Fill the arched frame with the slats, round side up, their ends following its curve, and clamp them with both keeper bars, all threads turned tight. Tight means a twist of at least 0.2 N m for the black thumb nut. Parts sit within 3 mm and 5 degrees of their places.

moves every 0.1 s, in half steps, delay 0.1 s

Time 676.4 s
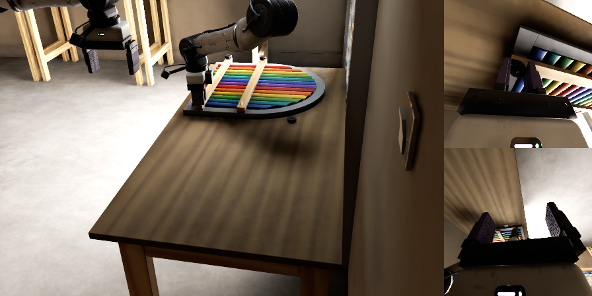C531 R431598508500600500403500523094e356552542 L472659591500600500513500599027e527579540

hold
hold
L500500500500502500510
L500500500500502500507
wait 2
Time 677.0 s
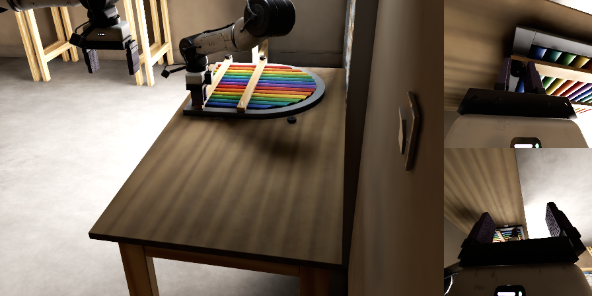C531 R430598508500600500403500523094e356552542 L472659591500600500519500598026e526579539

hold
L500500500500500500500
L500496500500500500504
L503480499
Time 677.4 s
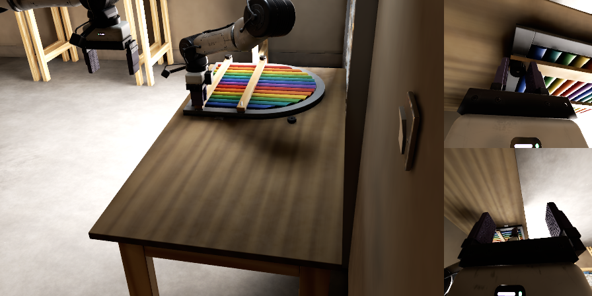C531 R430598508500600500403500523094e356552542 L472658591500600500520500598033e525579539

L509466497500494500500
L530466491500470500500e560480515
L553476485500442500500e608474549
L578488479500418500500e628460566
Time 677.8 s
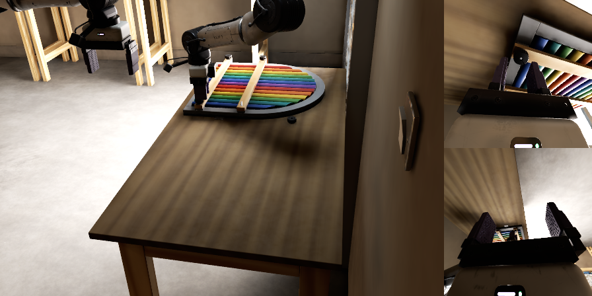C531 R430598508500600500403500523094e356552542 L477652589500600500504500600037e532576539

L591498472500406500500e622444564
L596500470500402500500
L596500470500400500500
L597500472500400500500
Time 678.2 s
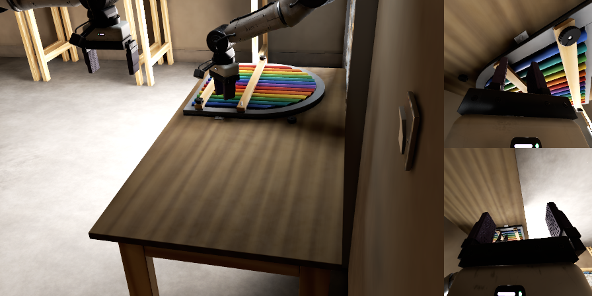C531 R430598508500600500403500523094e356552542 L497651584500600500437500578037e558564553

L596500470498402499500
L596500470498402499500
L596500470500400500500
L596500470500400500500
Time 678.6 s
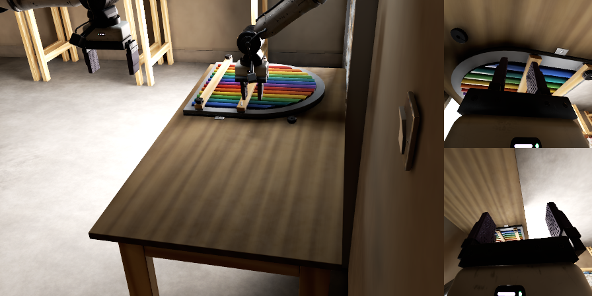C531 R430598508500600500403500523094e356552542 L518651577500600500401500513037e573549564

L595500472500402500500
L593500473500404500500
L586502473500410500500
L559508479498436499500
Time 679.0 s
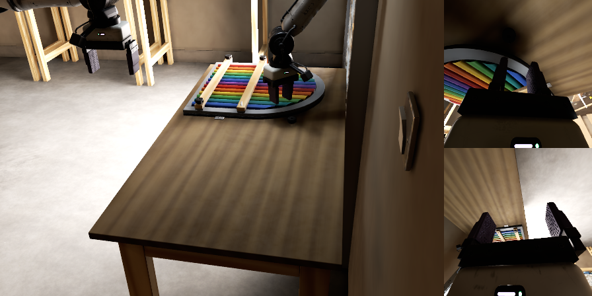C531 R431598508500600500403500523094e356552542 L539651571500600500418500442037e580536570

L531514489498466499500
L509512497500488500500
hold
hold
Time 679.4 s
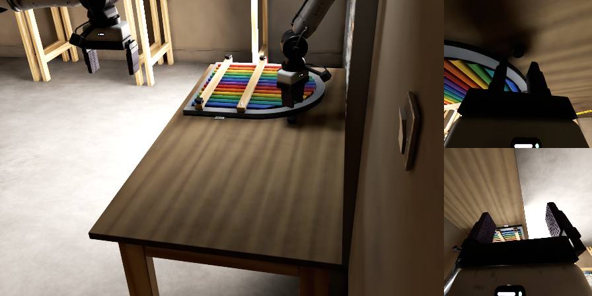C531 R430598508500600500403500523094e356552542 L545653569500600500434500425037e581533571

L499500502500500500500
hold
hold
L500516500
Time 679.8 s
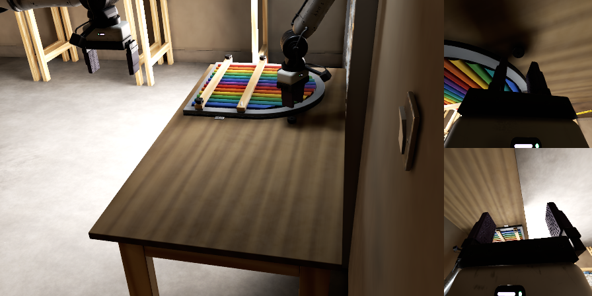C531 R430598508500600500403500523094e356552542 L545653569500600500434500425037e581533571

L498536499
L496548501
L498550499
L502546501
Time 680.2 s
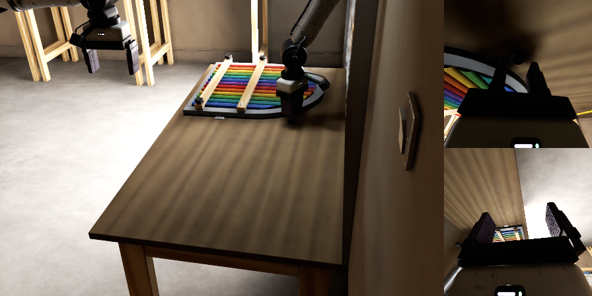C531 R430598508500600500403500523094e356552542 L545661569500600500434500425037e579539570

L500538500
L500524500
L500510500
hold
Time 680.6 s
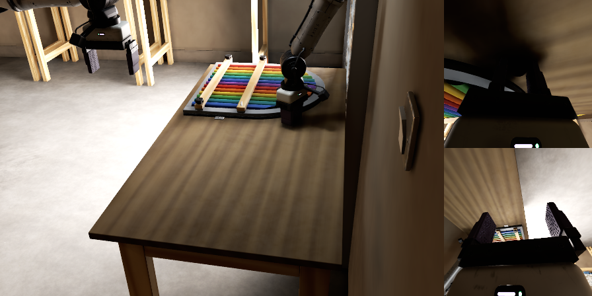C531 R430598508500600500403500523094e356552542 L545669569500600500434500425037e576547570

hold
L501502498500500500463
hold
L500500500
hold
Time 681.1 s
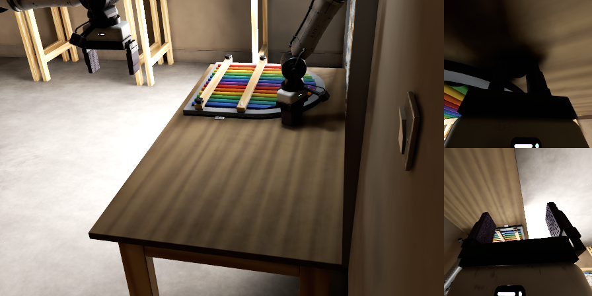C531 R430598508500600500403500523094e356552542 L545669569500600500434500425037e576547570

hold
hold
hold
hold
L500478500
